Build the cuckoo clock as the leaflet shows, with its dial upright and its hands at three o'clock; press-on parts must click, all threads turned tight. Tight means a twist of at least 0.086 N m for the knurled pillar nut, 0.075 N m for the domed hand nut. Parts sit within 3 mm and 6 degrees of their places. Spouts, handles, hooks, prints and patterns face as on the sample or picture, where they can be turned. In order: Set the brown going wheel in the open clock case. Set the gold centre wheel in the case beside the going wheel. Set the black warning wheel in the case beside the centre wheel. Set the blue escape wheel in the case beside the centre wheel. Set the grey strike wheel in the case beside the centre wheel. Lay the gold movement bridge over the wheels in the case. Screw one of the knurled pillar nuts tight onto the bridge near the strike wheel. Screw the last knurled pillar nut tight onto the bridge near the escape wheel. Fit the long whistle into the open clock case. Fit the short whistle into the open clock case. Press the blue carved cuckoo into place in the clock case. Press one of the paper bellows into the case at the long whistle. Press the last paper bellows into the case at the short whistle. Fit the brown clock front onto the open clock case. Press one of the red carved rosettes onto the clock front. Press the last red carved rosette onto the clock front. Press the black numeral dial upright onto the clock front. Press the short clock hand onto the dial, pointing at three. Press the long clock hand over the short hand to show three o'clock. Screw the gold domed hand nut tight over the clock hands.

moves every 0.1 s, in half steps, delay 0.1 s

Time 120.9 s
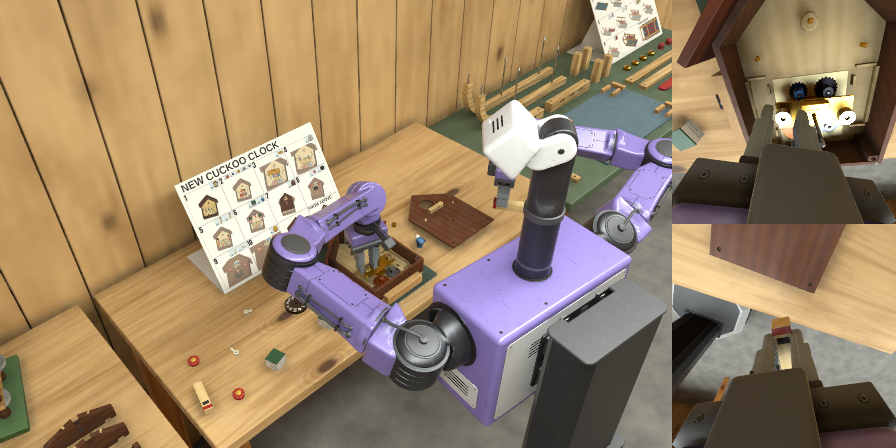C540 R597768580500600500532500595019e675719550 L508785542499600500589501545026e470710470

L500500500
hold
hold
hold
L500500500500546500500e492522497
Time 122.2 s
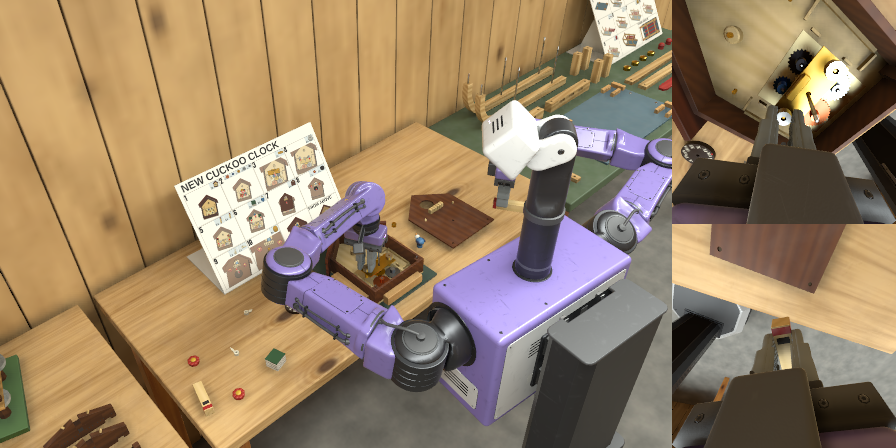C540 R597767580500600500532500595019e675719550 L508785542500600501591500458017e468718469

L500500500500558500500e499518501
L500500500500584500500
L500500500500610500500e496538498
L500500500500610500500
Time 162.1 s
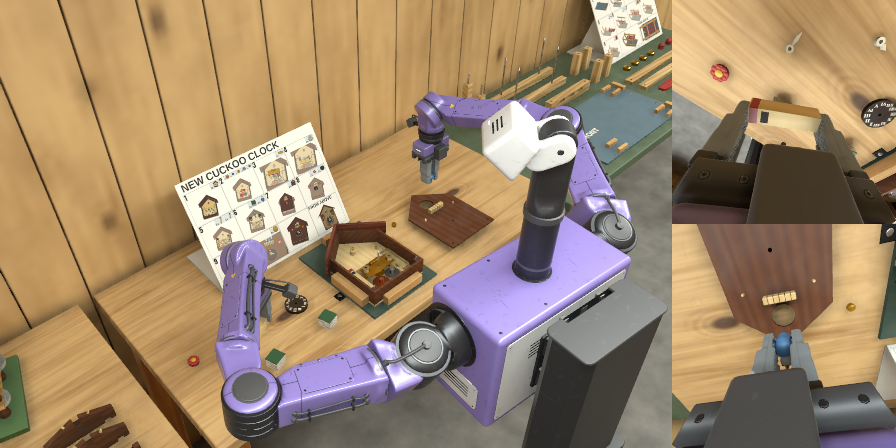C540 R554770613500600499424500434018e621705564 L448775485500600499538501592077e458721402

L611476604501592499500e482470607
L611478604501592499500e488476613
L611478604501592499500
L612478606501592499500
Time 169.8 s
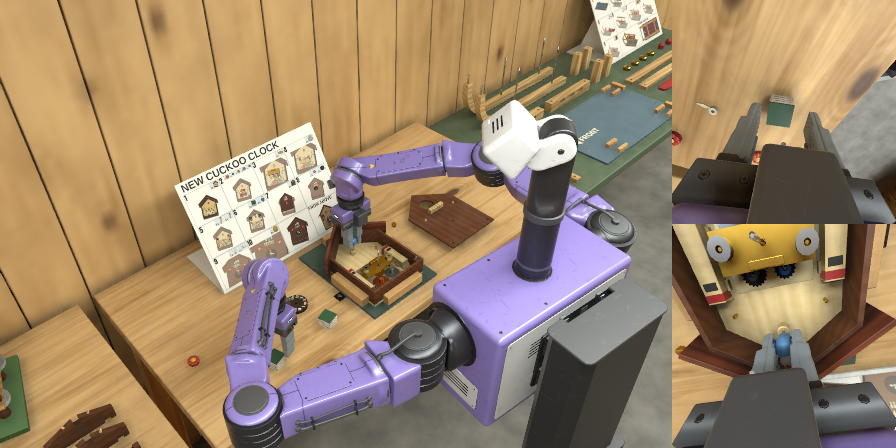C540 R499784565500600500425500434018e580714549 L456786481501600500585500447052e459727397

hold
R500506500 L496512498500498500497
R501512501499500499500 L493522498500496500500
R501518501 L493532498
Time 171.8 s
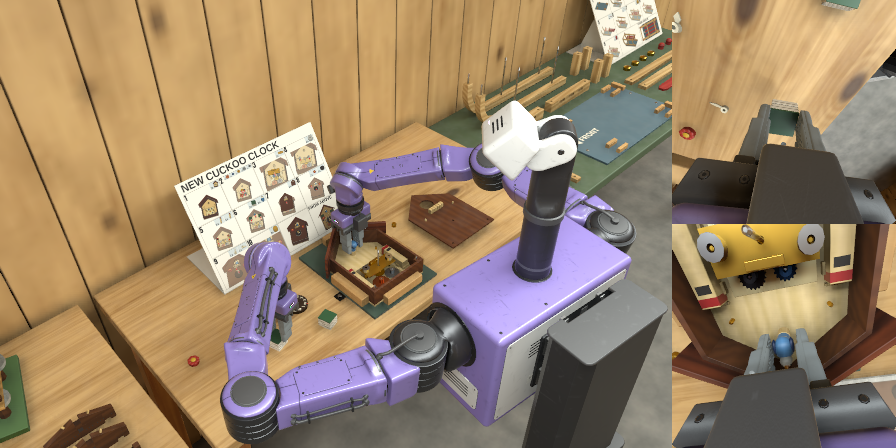C540 R499788565500600500425500434028e579716549 L458778486500600499585500447032e457725401

R503440503500498500500 L569462624500518500500e477486634
R508432506500494500500 L573464628500518500500e485480640
R525440518500480500500 L573466628503518500500e496482643
R547454533500464500500 L573466628503518500500
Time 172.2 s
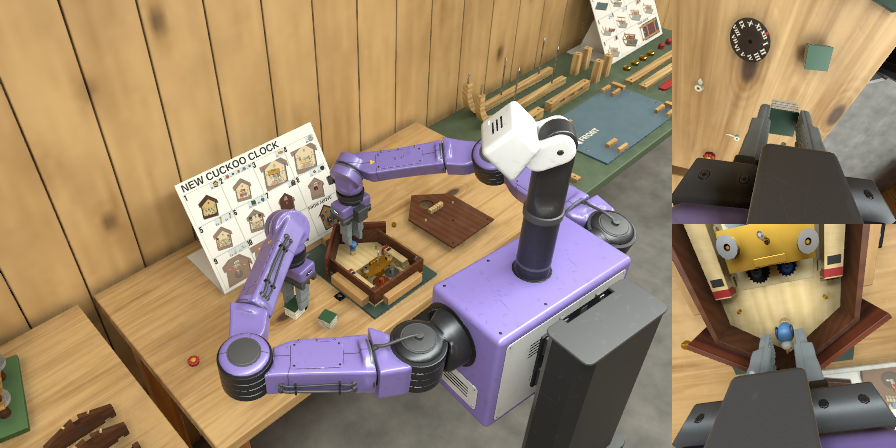C540 R499780565500600500426500433025e580712549 L468772504500600499580499440032e454723420

R575476551500444500500 L575466630503518500500
R595492567500426500500 L576468631501516501500
R611504577500416500500 L575468633501516501500e539482639
R617508582499410499500 L573468631501516501500e550482636
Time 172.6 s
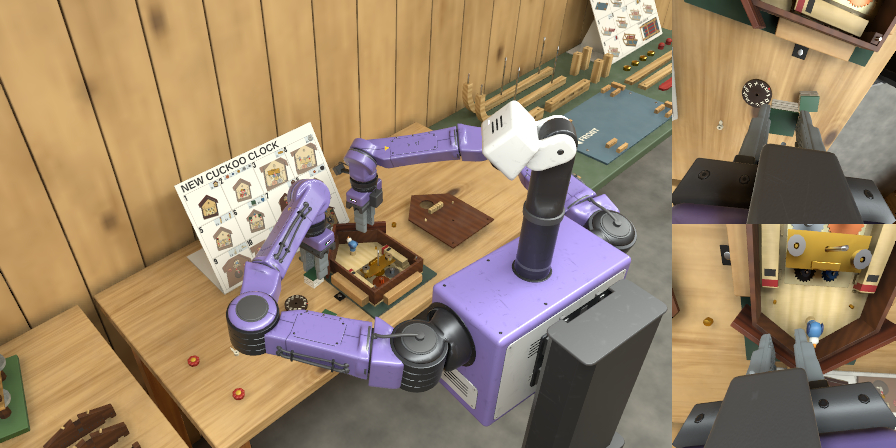C540 R510776573500600501448500415025e589707554 L479767524500600499574500432032e455720441

R619512583499408499500 L572470627501518499500e559488631
R619516583499406499500 L568476620501516499500e565490620
R619520583500406500500 L557490602501512499500e562498601
R619522583500406500500 L547510582
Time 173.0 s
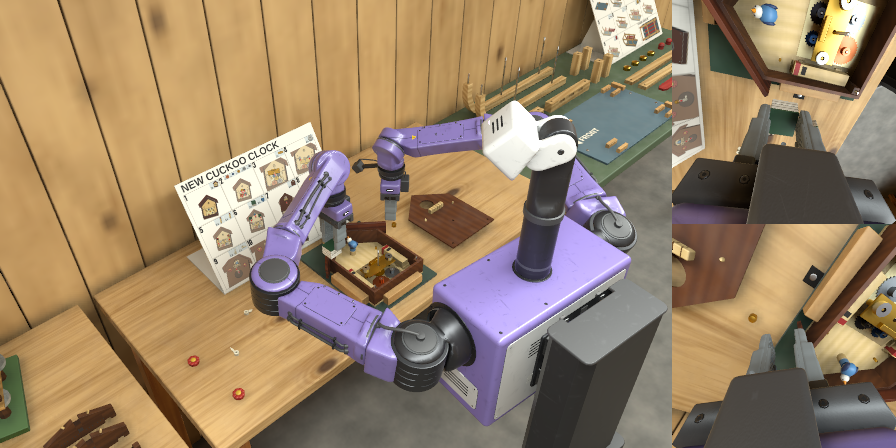C540 R528778585500600500493500400025e605706561 L489762543500600499568499426032e463717462

R619524583500406500500 L529540552
R617524582500408500500 L516566529
R611524577501414499500 L502588511e501548507
R602522571501426499500 L500598503e497556503
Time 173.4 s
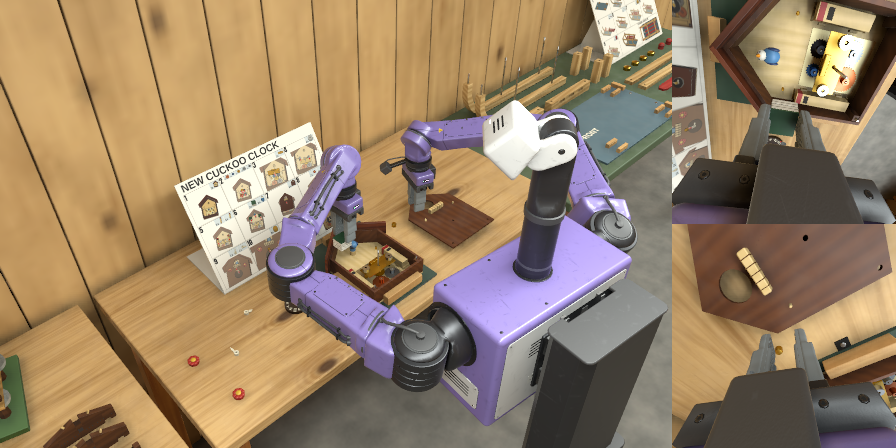C540 R546781598499600500540501409025e619707565 L495768551500600499566499425032e470719471

R584520558500448497500 L500592500e496554496
R564514545 L500574500
R540510528 L500548500
R521504513500496500500
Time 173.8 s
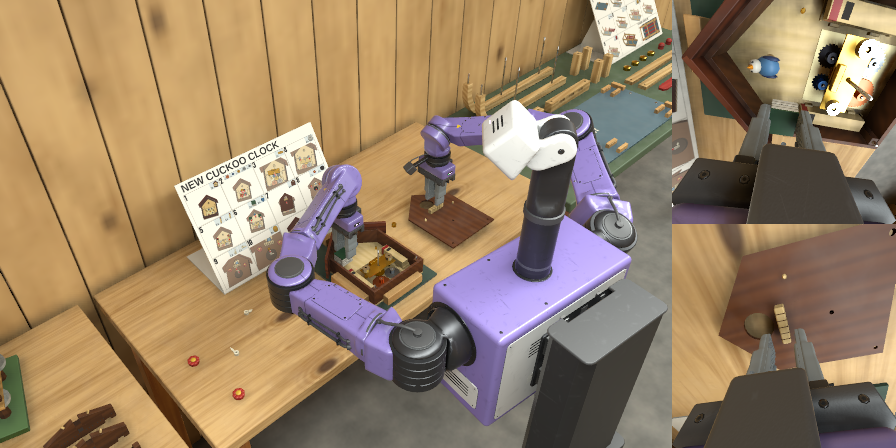C540 R558784607500600500564500423025e628708566 L495781552500600499566499425032e470727472

L499510499
hold
hold
hold
R494516497500498500500 L499508499
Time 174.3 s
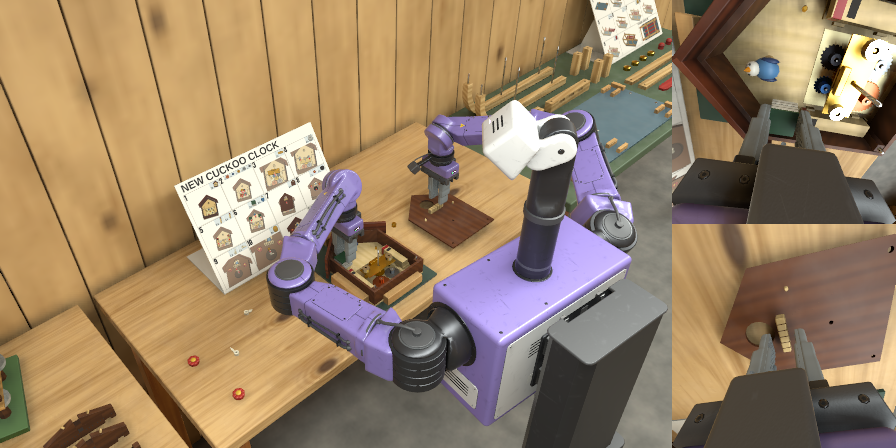C540 R560785608500600500564500424025e630708566 L494783551500600499566500425032e470728472

R490532495499496499500 L499514499501502501500
R490546495 L500522497
R493548498 L499524499
R497536500 L499526499
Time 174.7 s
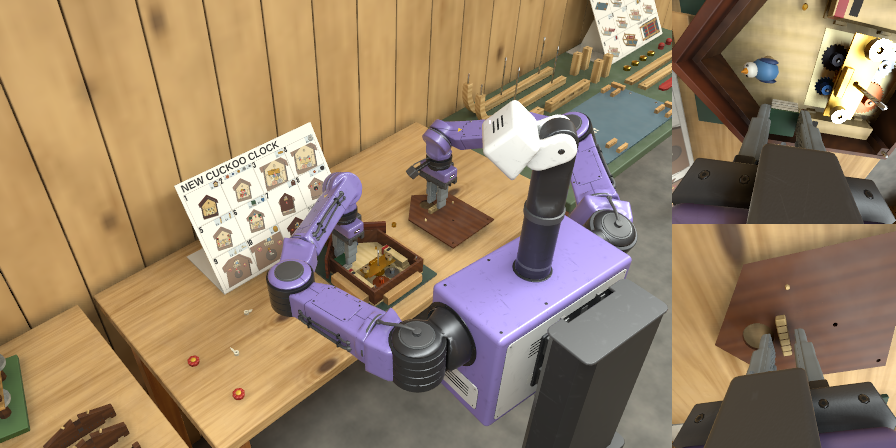C540 R559789607500600500566500425025e628710566 L494785551500600500566500425032e469729471

R500522500 L500526500
hold
L500512500
hold
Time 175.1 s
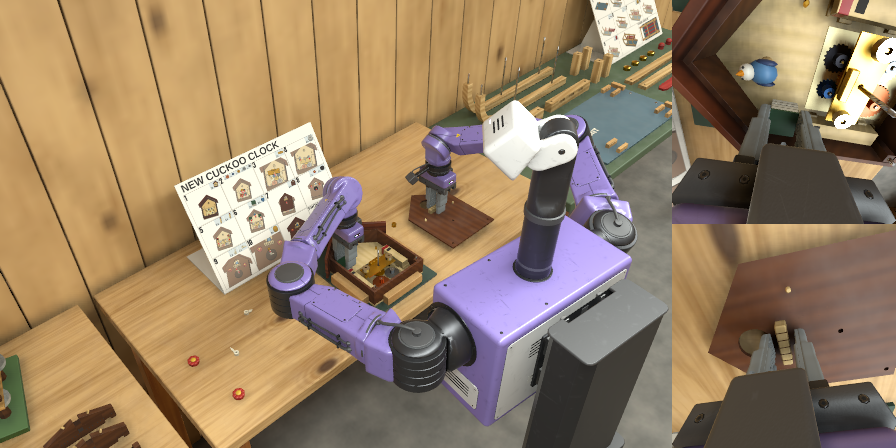C540 R559793607500600500566500425025e627712567 L494788551499600500566501424032e469730471

R499502501500500500475
hold
hold
hold
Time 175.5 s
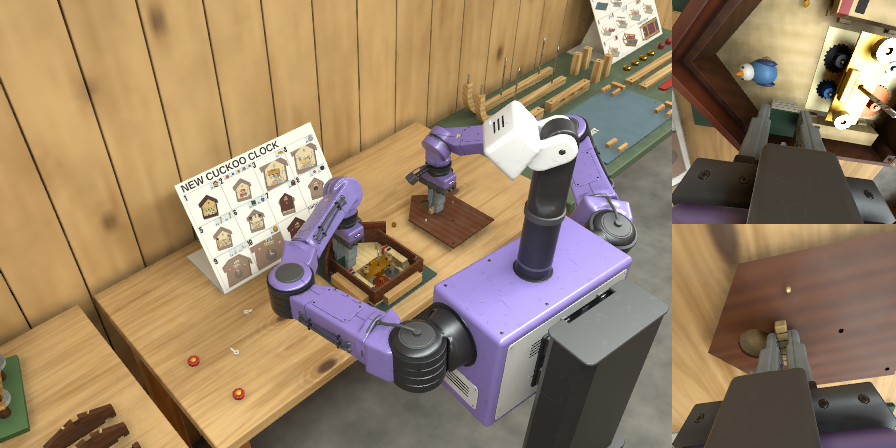C540 R559793607500600500566500425011e627712567 L494788551499600500566501424032e469730471

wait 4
R498502504
hold
hold
hold
R499482501 L500506500
R501462501 L500500500
R511442498
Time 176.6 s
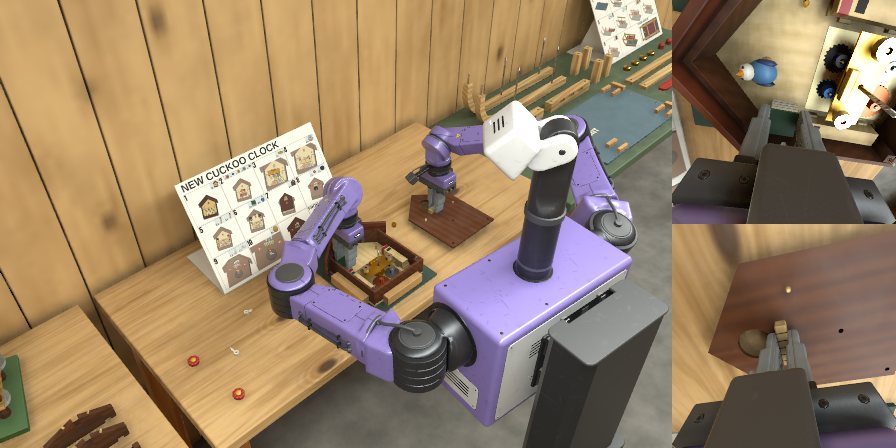C540 R559793607500600500566500425011e627712567 L494788551499600500565501424032e469730471

R530434491 L500500500500500500510
R559432481 L500500500500500500505
R586436472 L500496500
R607440466 L500474500e499492499
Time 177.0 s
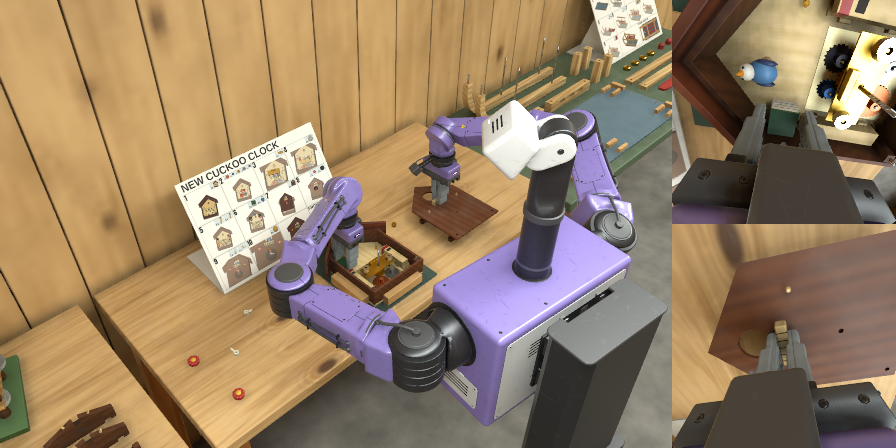C540 R562784606500600500566500425011e632708566 L494788551499600500565501424037e469730471

R619444460 L501450499e497480497
R620448459 L500426497500502500500e496472498
R612454461 L500418492500506500515
R592464466 L493432471500526500500
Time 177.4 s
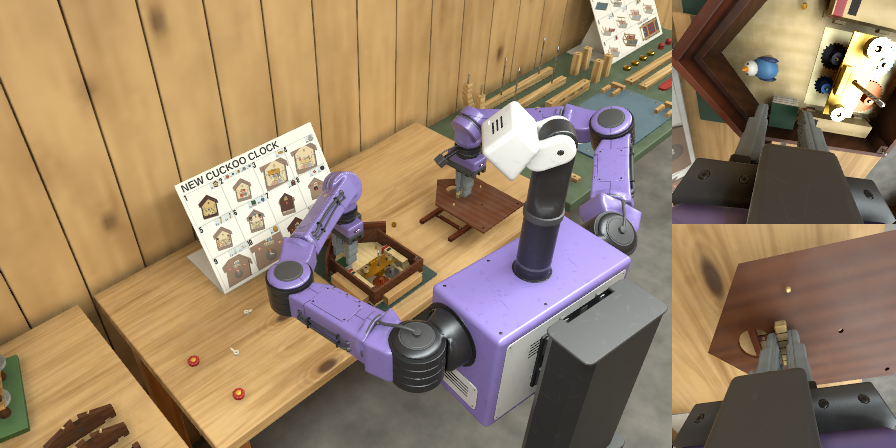C540 R578775601500600501566501425011e650704561 L494783551499600500565501424037e469728471

R569474474 L483456447500550500500
R542484483 L473488413499582499500e449514425
L466510387499606499500e443536400
L461532367499624499500e441554378
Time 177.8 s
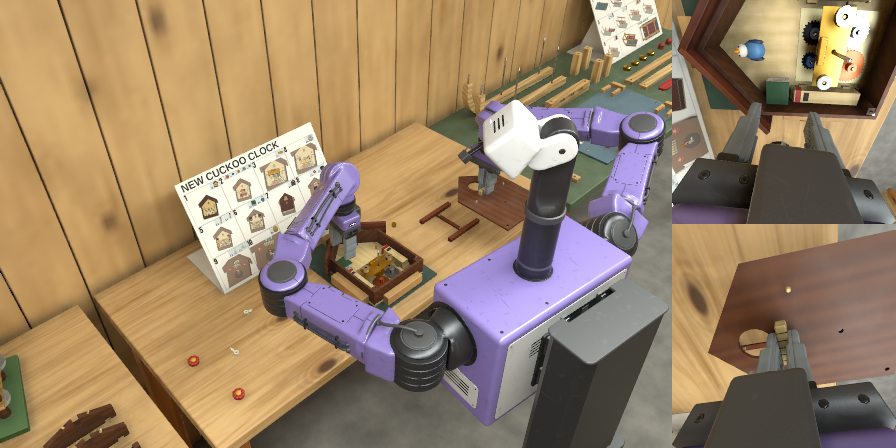C540 R591770597500600500566500425011e663705555 L493774545499600501549501413052e465725466

R501498499500500500500 L458544358500632500500e449562369
L460550360500632500500e459560363
L462552368499624501500e472550370
L468546390499594501500e483536388
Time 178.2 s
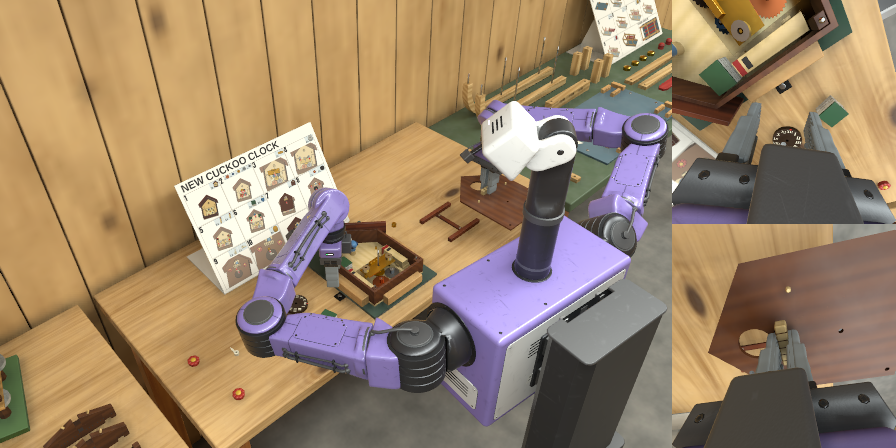C540 R591770597500600500566500425011e664706555 L487779525500600501486501401052e457733447

L476536416499560501500
L485522446499530501500
L493512471
hold
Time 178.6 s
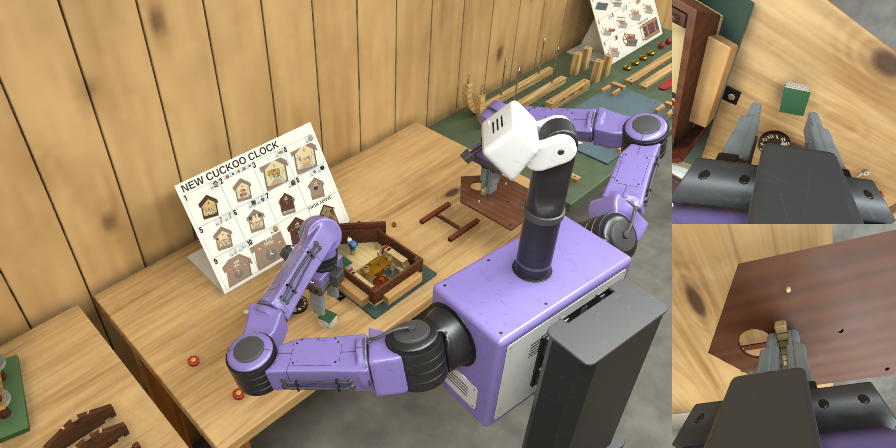C540 R591770597500600500566500425011e664706555 L482785511500600501448501415052e454738432

L500502497499502499500
hold
hold
hold
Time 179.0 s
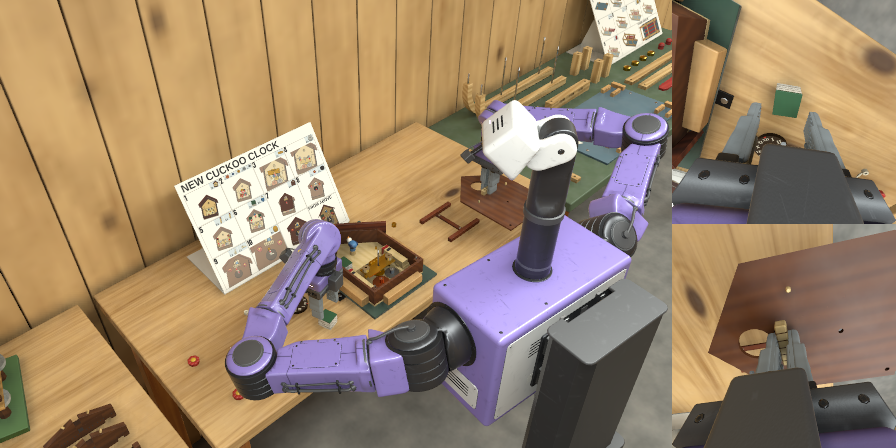C540 R592770597500600500566500425011e664706555 L482786509500600500446500416052e454738430

hold
hold
R501498499
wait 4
L496512498500498500496
L493524498499496501500
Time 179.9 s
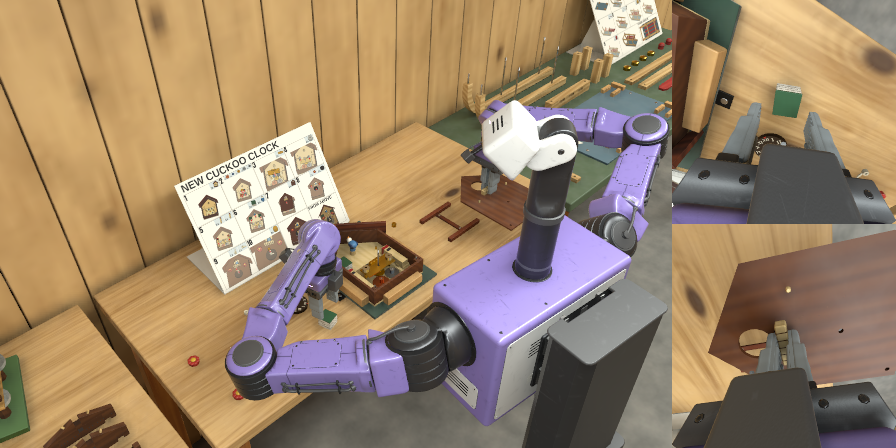C540 R592769597500600500566500425011e664706555 L482786509500600500446500416052e454738430

L492534497
L494536497
L499526499
L500516500
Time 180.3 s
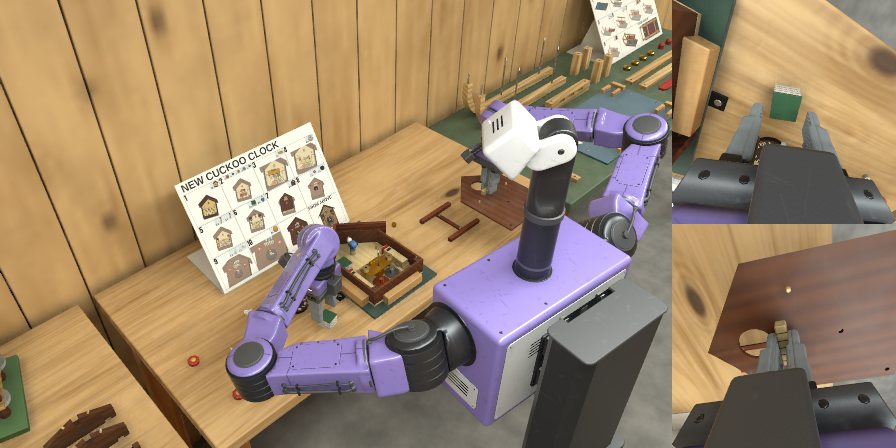C540 R592769597500600500566500425011e664706555 L481790509500600500447500415048e454739430

L500508500
hold
hold
L501500499500500500481
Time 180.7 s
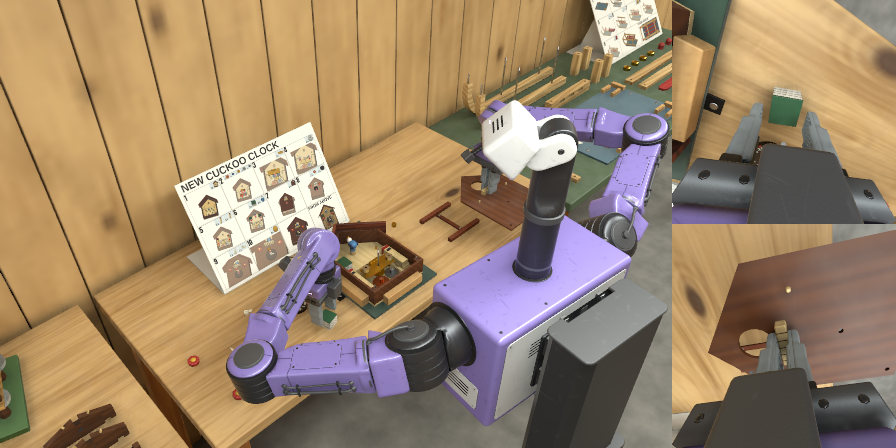C540 R592769597500600500566500425011e664706555 L481792509500600500447499415048e455740430

hold
hold
hold
hold
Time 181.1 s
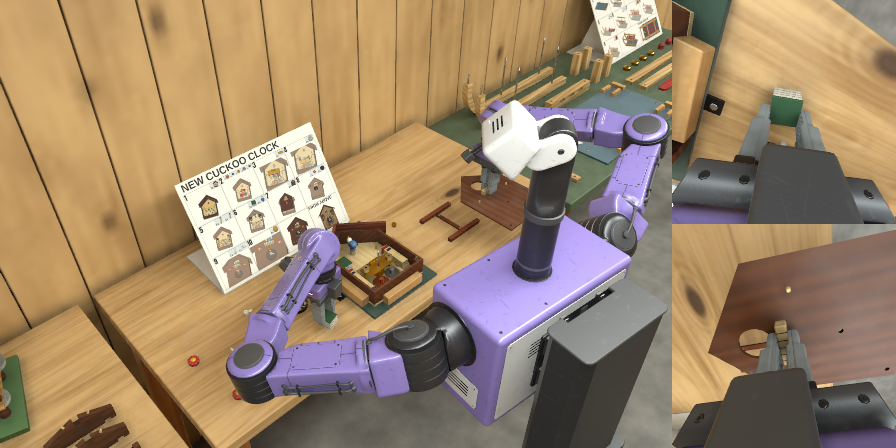C540 R592770597500600500566500425011e664706555 L481792509500600500447499415032e455740430

L500500500501500499497
hold
hold
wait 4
L499478499
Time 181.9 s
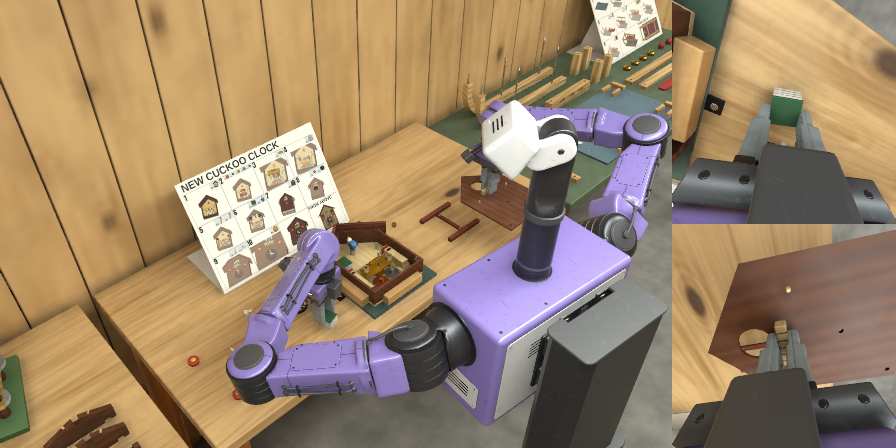C540 R592770597500600500566500425011e664706555 L481792509500600500447500415032e455740429

L501456501500498500500
L507434513500490500500e498476521
L516426532499480501500e499470542
L530424559499460501500e504466575
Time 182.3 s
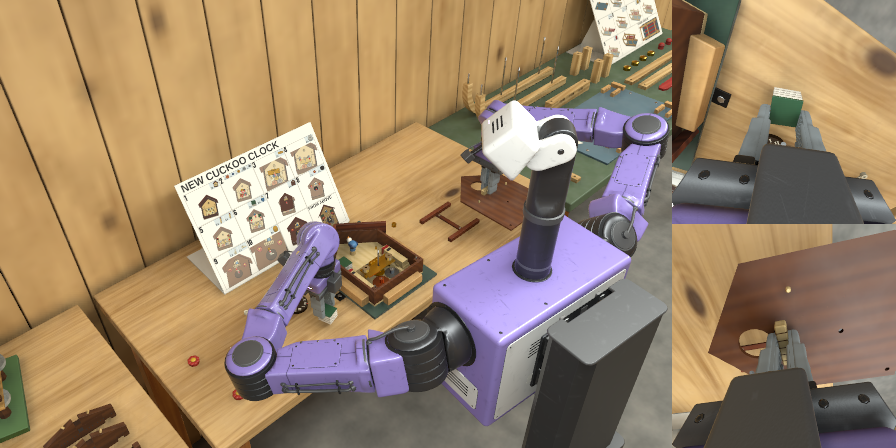C540 R592769596500600500566500425011e664706555 L482786510500600500449500414032e454738430

L545426584499444501500e512458601
L557432605500430500500e524452623
L564440615501422501500e534448627
L568452623501418501500e545450630
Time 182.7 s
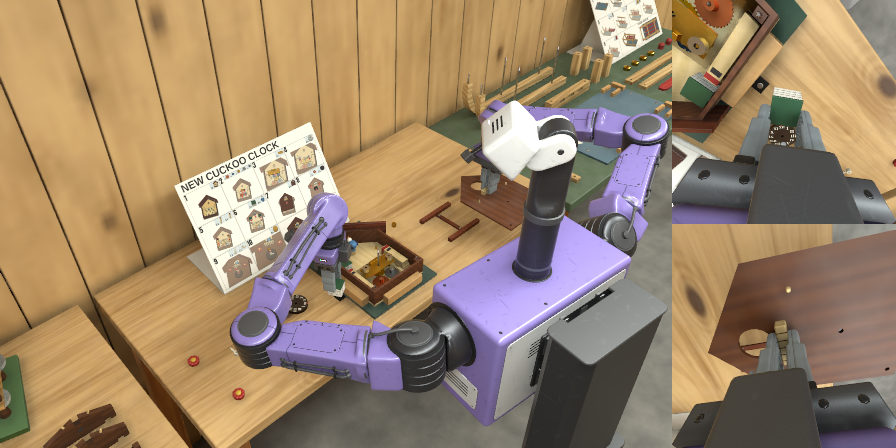C540 R592769597500600500566500425011e664706555 L488775522500600499475499403032e456732443

L569462624501414501500e558452627
L571470628501414501500e571452626
L571476628503412500500e579454617
L572478630503412500500e594460618
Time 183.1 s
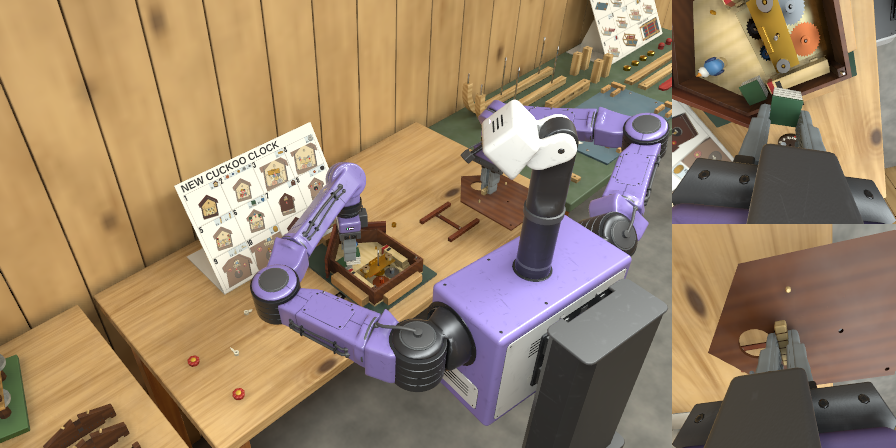C540 R592770596500600500566500425011e664706555 L498769541500600499519499402032e463724463

L569482627503414500500e602466610
L565490617503428500500e604476597
L556500601503444500500e599490583
L540522575503466500500
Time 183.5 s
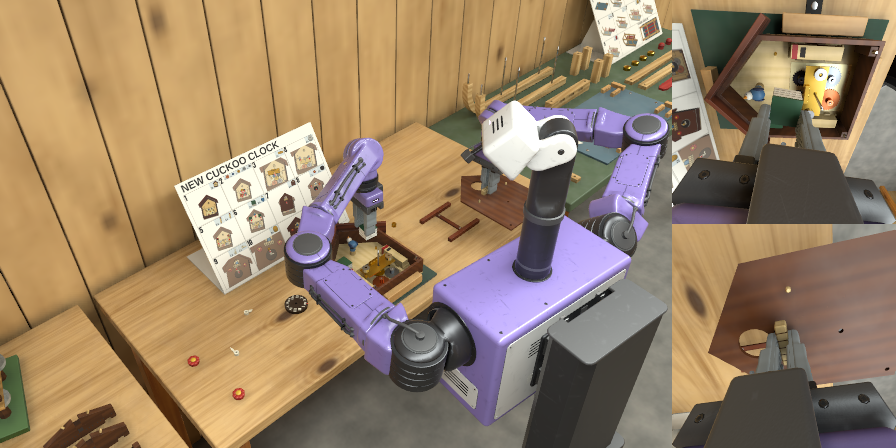C540 R592769597500600500566500425011e664706555 L509767559500600499558499418032e478719480

L525542548
L512570524
L504586510
Re500500500 L500586503e500546503
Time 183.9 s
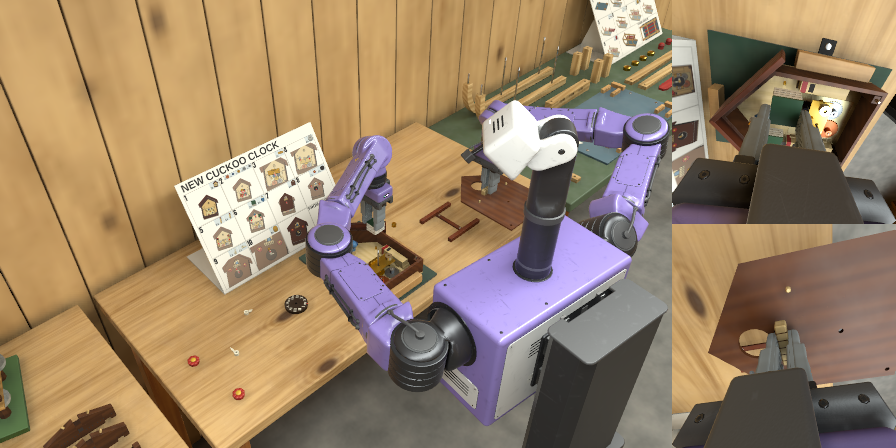C540 R592770597500600500566500425011e664706555 L513773567500600499566500425032e488720487

L499572501
L500546500500500500500
hold
hold
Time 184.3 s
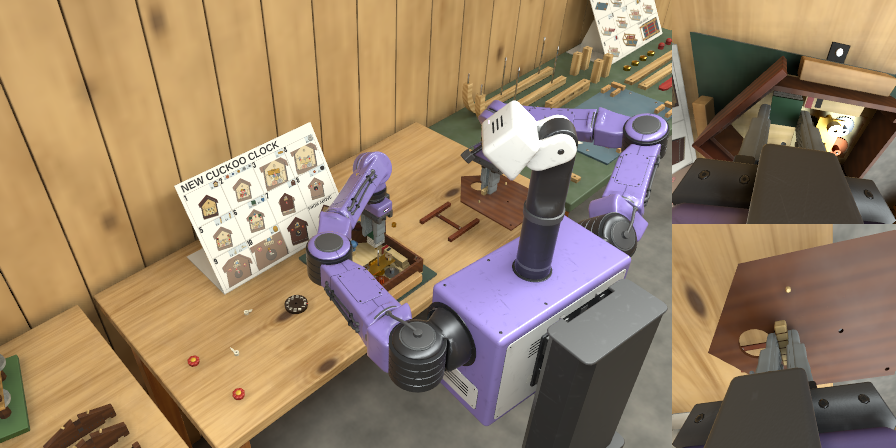C540 R592770597500600500566500425011e664706555 L513783568500600499566500425032e488726488

hold
hold
L500506500
L501512499
L500518497501500499500
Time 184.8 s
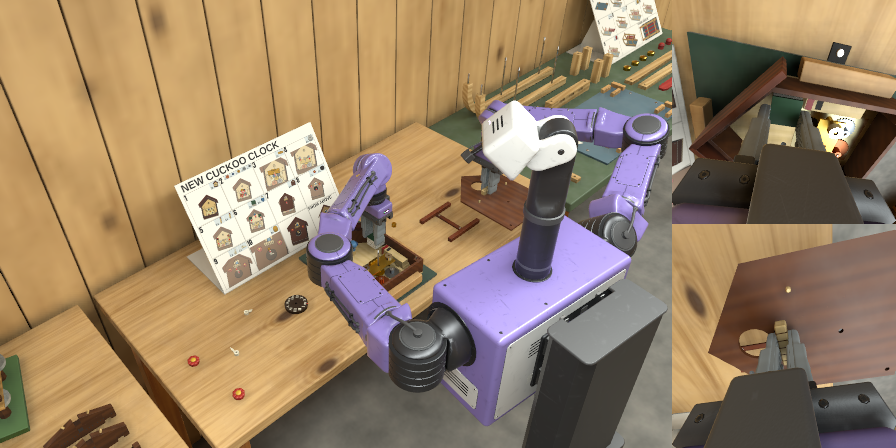C540 R592770597500600500566500425011e664706555 L513784568500600499566500425032e488727488

L500518497
L499520499
L500520500
L500520500
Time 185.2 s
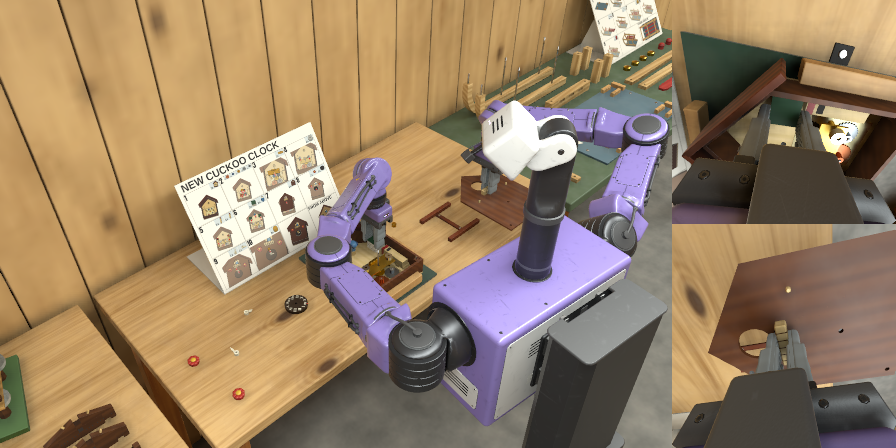C540 R592770597500600500566500425011e664706555 L513787567500600500566500425032e488728487

L500518500
L500514500
hold
hold
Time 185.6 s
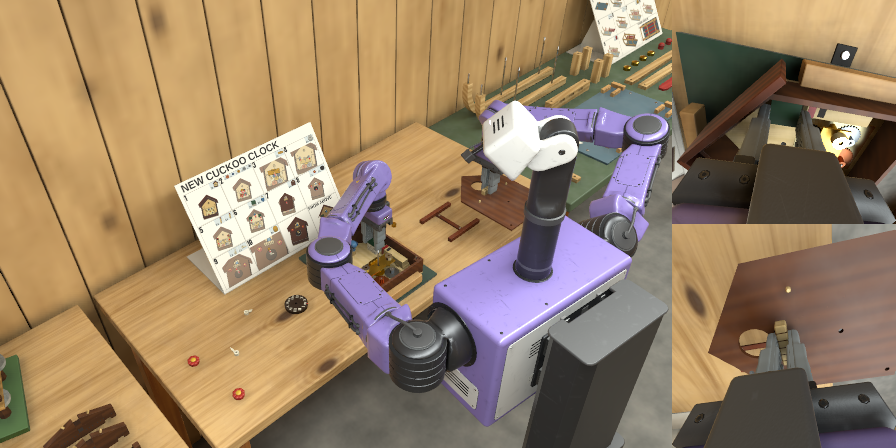C540 R592769596500600500566500425011e664706555 L513789567500600500566500425032e488729487

hold
L500506500
L500502500499500501506
L500500500
L500500500500500500510
L500500500500500500505
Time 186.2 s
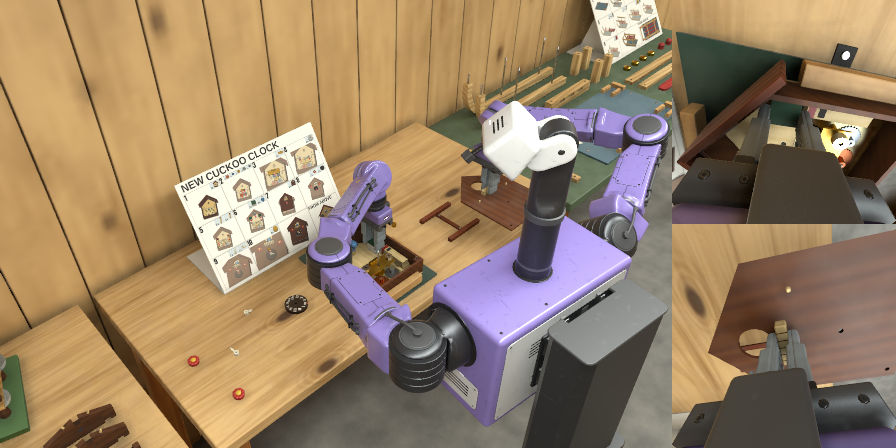C540 R592770596500600500566500425011e664706555 L513789567500600500566500425032e488729487

L500496500
L499478499e500494503
R497498497 L499456499e497484500
R481498485 L499434496e494474497
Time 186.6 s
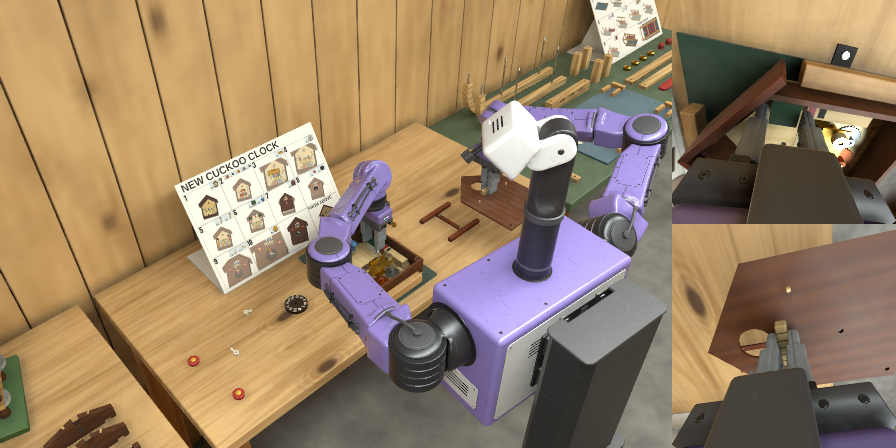C540 R592770597500600500566500425011e664706555 L513788567500600500566500425037e488728487

R457498472 L495426491
R425498452 L482436475500498500500
R399496436 L466454452500496500503
R380496424 L446476425e420484435
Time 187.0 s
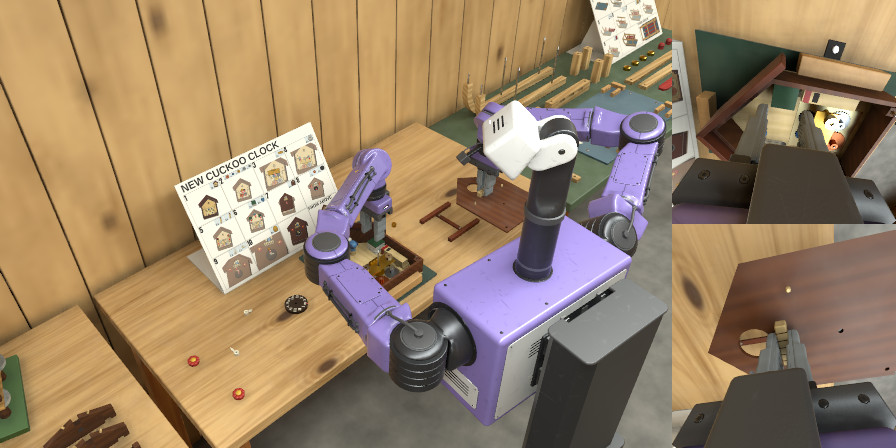C540 R587769594500600500566500425011e661705556 L513778566500600500566500425037e486724486

R368496418 L430492401500496500500e405490416
R366496415 L419502387499494499500e400500399
R364498413 L415508380499494499500e405506389
R366498412 L414514375497494500500e414506381
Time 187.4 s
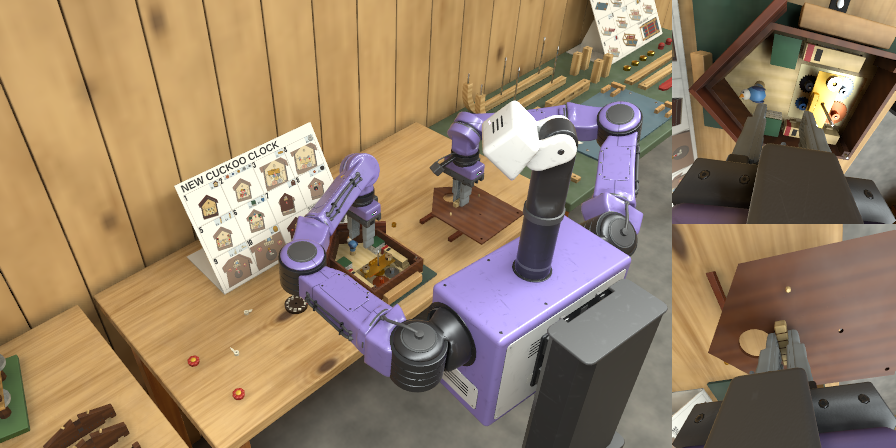C540 R569769583501600500566500425011e648700560 L503775554500600501568501427040e473722475

R364498413 L415516374497494500500e422508373
R364496413 L414516372497494500500e434506370
R364496413 L412516374499494499500e444508366
R364496413 L412516374499494499500e454510363
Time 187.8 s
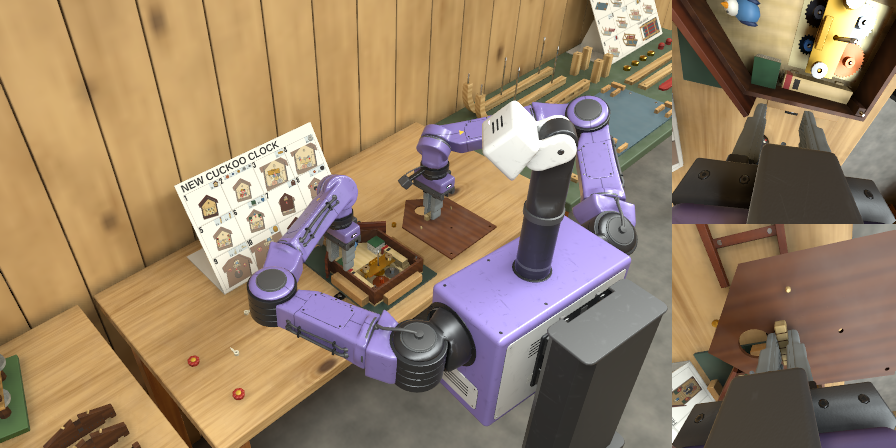C540 R548769570501600500566500425011e630697562 L490777536500600501570500429040e461723457

R364496413 L412518374497494500500e464514361
R370496416 L414518375499494501500e475516362
R378496422 L414518375499494501500
R399498436 L414518375499494501500
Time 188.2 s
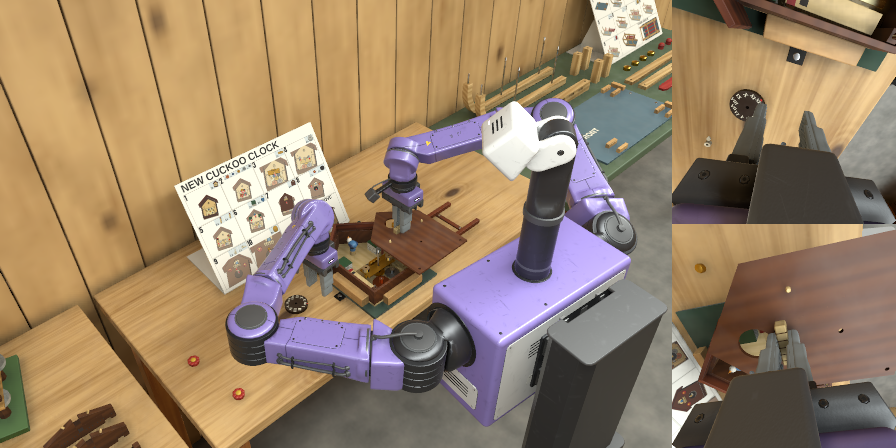C540 R528768557501600500566500425011e610697559 L477780518500600501573500431040e454725436

R423498449 L414518375497494500500
R452498469 L414516375497494500500
L414516375499494499500
L414516375500494500500
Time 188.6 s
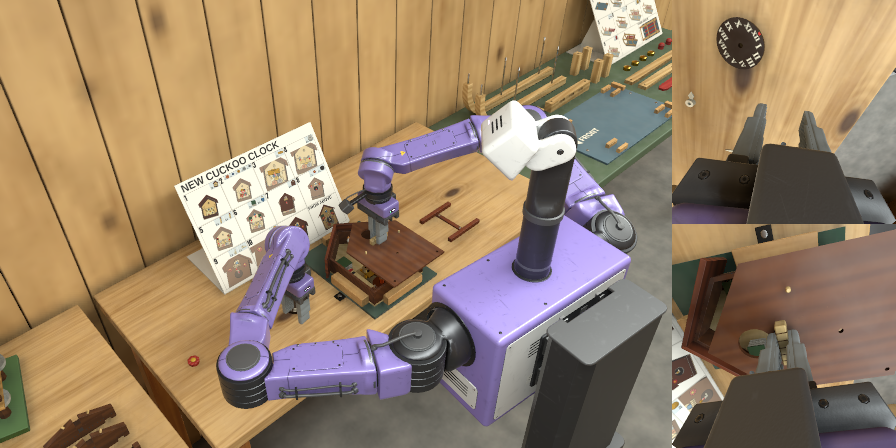C540 R515768549500600500566500425011e597698555 L464782499500600500575500434040e454726416

L414516375500494500500
L415518377499494501500
L415522377499494501500
L419524381499494501500
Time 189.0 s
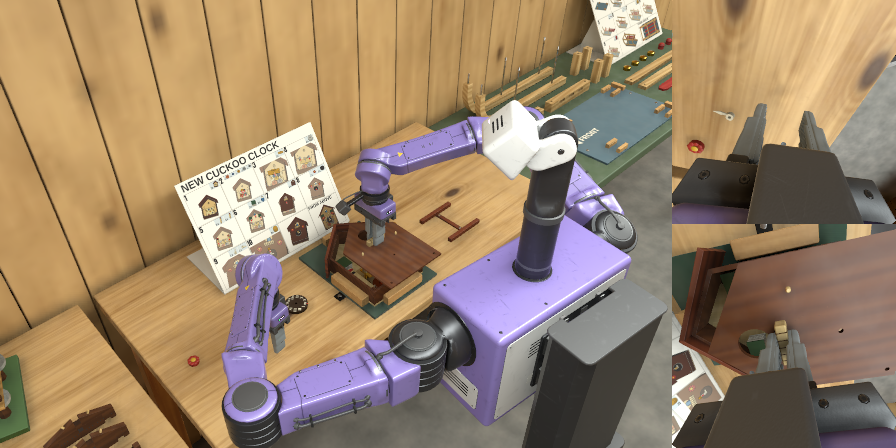C540 R513768548500600500566500425011e596698555 L451785481500600501577500436040e459726397

L425524390
L439520412
L454516433
L470510459
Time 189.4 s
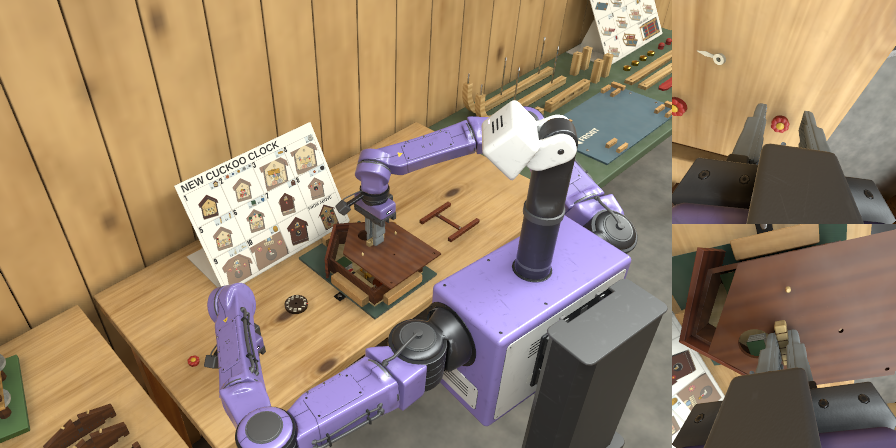C540 R513768548500600500566500425011e596698555 L439788464500600501578500438040e466727384

L485506478
hold
hold
hold
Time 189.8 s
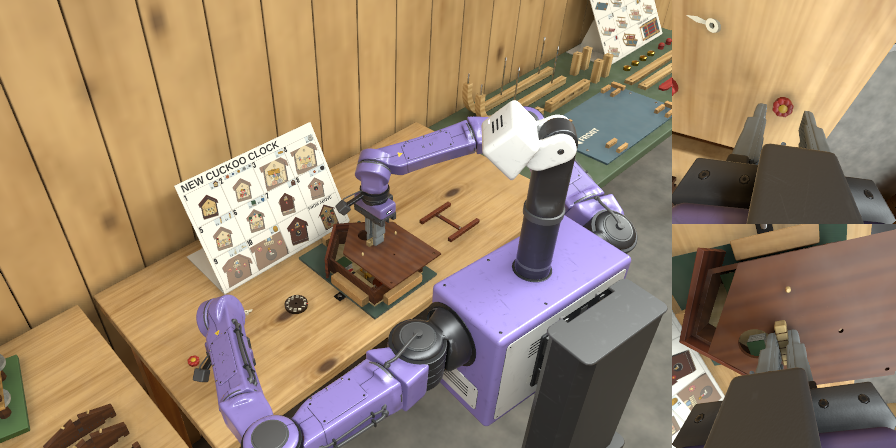C540 R513768548500600500566500425011e596698554 L435790459500600500578500438040e468727381

hold
R494500508 L499514501499498499500
R487500515 L499528501499496499500
R481502523499498499500 L497540500
R478502526 L497542500
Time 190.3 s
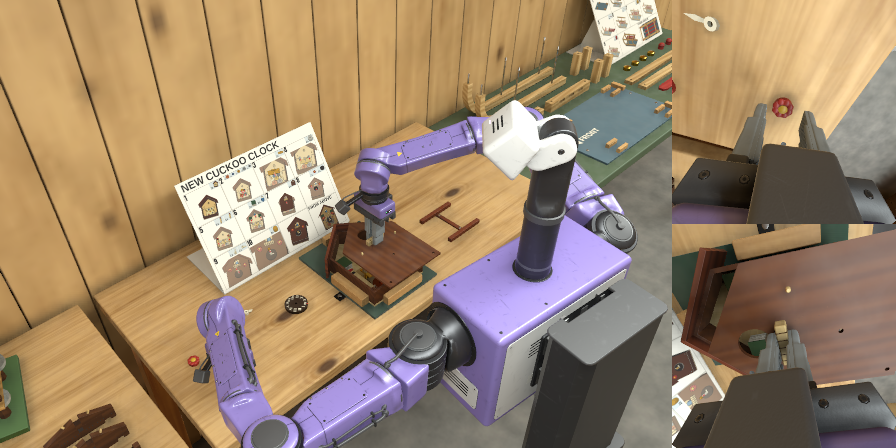C540 R513768549500600500566500425011e595698554 L435791459500600500579500439040e468727382

R476502527 L499534501
R478502526500500500500 L500522500500500500460
R478502526
R476502527
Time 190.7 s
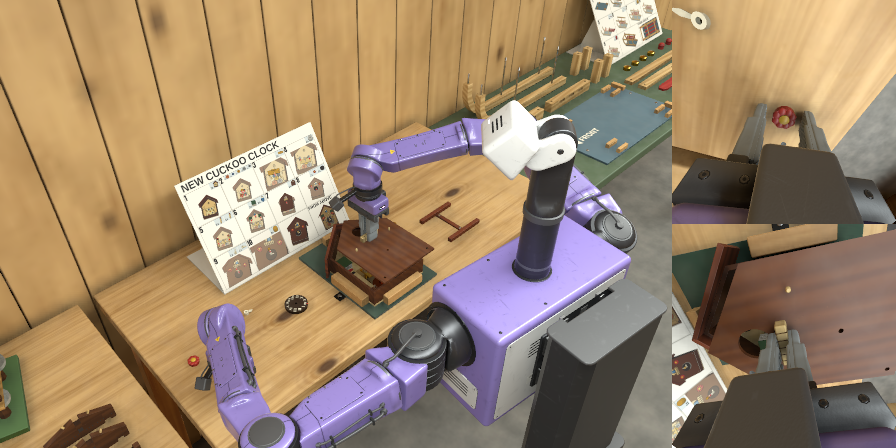C540 R509768553501600499567499425011e592700553 L435797459501600499579499439040e467728383

R476502527
R478502526
R482510522
R490518515
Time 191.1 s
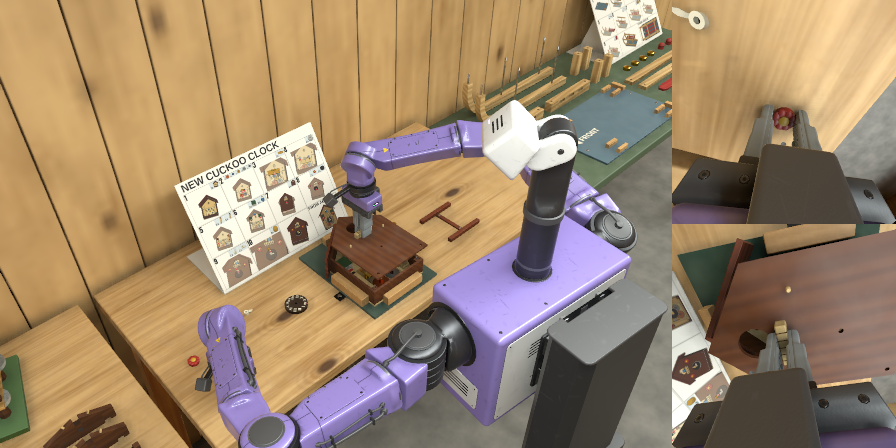C540 R506769557501600500566499425011e588702552 L435797459500600499579499439023e467728383

R494526508
R498528504
R499522501
hold
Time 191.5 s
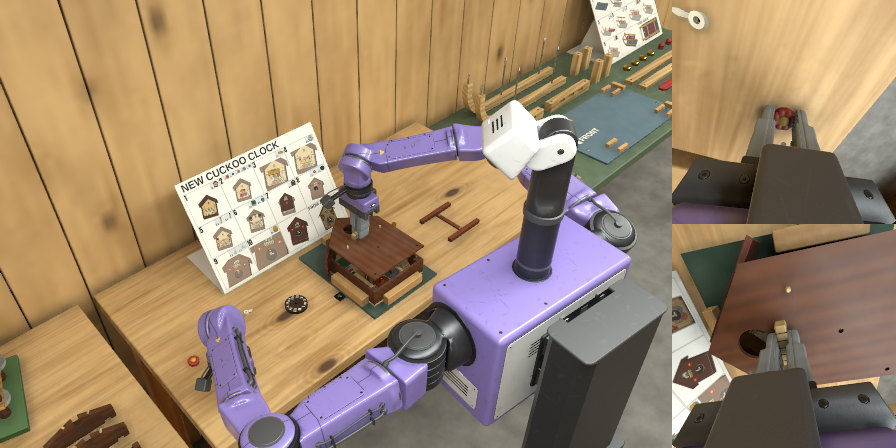C540 R504772559500600500566499425011e587704551 L435797459500600499579499439023e467728383

hold
hold
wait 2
R501504499
R501508499
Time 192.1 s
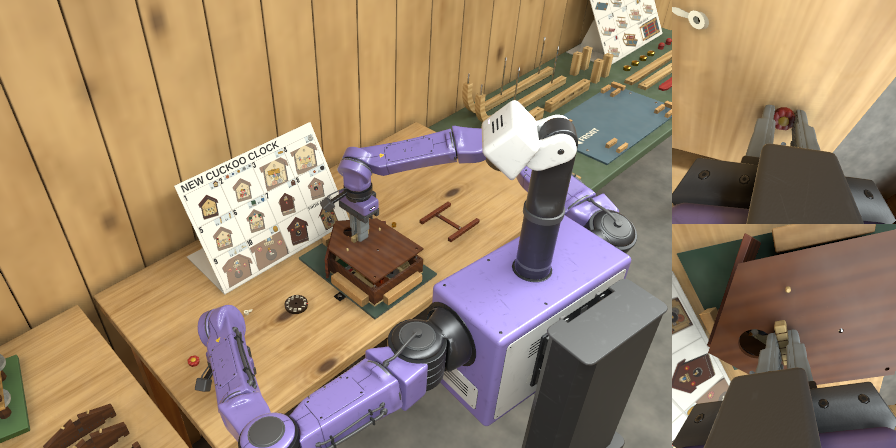C540 R504774559500600500566500425011e586705552 L435797459500600499579499439023e467728383

R501512499
R501514501
R501516501
R501516501
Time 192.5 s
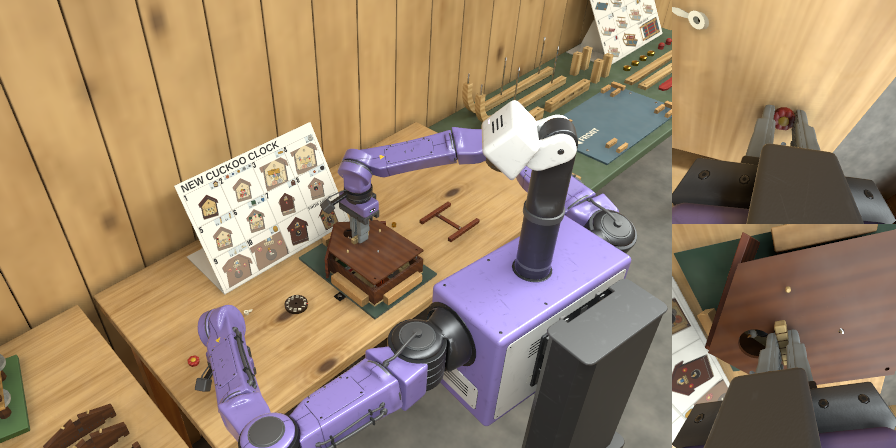C540 R504775559500600500566500425011e586706552 L435797459500600499579499439023e467728383

R500516500
R500516500
R500520500
R500522500
